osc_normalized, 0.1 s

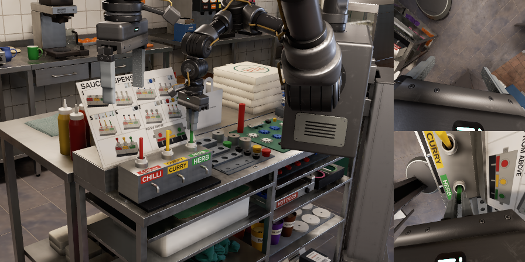R 486 -235 192, 1 1 -100, 87 -49 1, 10. L 386 502 522, 0 0 -100, 0 100 0, 110. Base. Camera 24 1252 746, 27 -90 -34, -95 -30 3

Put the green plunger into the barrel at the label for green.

[0.000, 0.000, 0.000, 0.000, 0.000, 0.000, 0.48, 0.000, 0.000, 0.000, 0.000, 0.000, 0.000, -1.00, 0.000, 0.000, 0.000]
